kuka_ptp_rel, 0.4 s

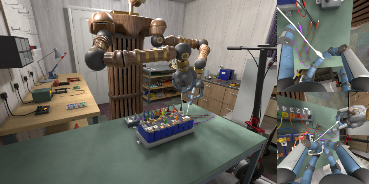R joints 25 75 -84 95 103 -77 20, 607 116 268, -29 48 -83, 71 69 15, 6, tips 0 -15 178, 13 2 180, 0 11 178, -13 -1 178. L joints 77 88 -115 128 77 -68 93, 474 340 122, -2 -12 -99, -76 -64 9, 6, tips 0 13 162, 122 0 175, 0 -13 162, -117 0 176. Torso joints 438. Base. Camera 1189 -501 529, -84 42 -33, 45 90 1

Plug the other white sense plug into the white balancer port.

R: PTP_REL {A1 5.75, A2 6.25, A3 -3.43, A4 4.33, A5 -1.42, A6 -2.09, A7 25.40}
R: GRIP(0.0)
L: PTP_REL {A1 1.17, A2 2.73, A3 11.45, A4 3.97, A5 15.85, A6 -0.63, A7 -13.24}
L: GRIP(0.0)
SET_torso({t1 -1.0})
